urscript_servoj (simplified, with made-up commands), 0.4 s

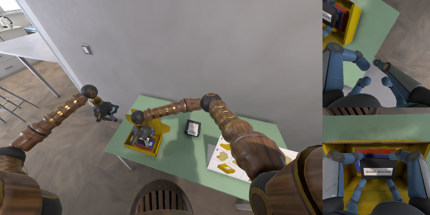R joints 13 71 -106 106 67 -81 73, 490 107 73, 0 -1 -100, 92 40 -1, 108, tips 0 -65 179, 63 -1 178, -1 62 178, -62 1 178. L joints 69 65 -89 110 70 -96 1, 618 357 177, 1 -8 -100, -79 61 -6, 14, tips 0 -1 178, 34 0 132, 0 -34 132, -34 0 132. Torso joints 422. Base. Camera 116 -2 864, 66 -4 -75, -6 -100 0
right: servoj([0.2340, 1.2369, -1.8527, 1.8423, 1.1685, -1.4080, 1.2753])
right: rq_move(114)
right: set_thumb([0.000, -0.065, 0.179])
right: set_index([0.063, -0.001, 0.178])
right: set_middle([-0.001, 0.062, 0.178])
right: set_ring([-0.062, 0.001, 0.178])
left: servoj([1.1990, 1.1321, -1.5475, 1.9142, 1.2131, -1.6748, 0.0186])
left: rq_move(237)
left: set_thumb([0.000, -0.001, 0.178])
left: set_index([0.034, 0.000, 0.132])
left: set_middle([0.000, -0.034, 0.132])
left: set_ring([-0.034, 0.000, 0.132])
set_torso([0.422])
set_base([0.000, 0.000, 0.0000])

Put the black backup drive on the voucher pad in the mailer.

right: servoj([0.2292, 1.2112, -1.8865, 1.8081, 1.1334, -1.3711, 1.2681])
right: rq_move(134)
right: set_thumb([0.000, -0.058, 0.178])
right: set_index([0.049, 0.007, 0.176])
right: set_middle([0.008, 0.051, 0.176])
right: set_ring([-0.050, -0.008, 0.176])
left: servoj([1.1984, 1.1331, -1.5461, 1.9148, 1.2145, -1.6760, 0.0195])
left: set_thumb([0.000, 0.000, 0.179])
set_base([0.000, 0.000, -0.0002])
